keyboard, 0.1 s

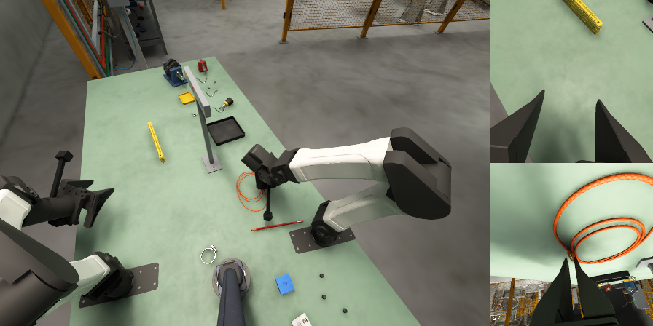R 67 619 385, -9 78 61, -99 1 -15, 10. L -444 526 320, 15 79 60, 94 7 -33, 75. Head -13 52. Camera 638, 0 79 61, 100 0 0

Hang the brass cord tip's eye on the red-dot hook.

R> f1
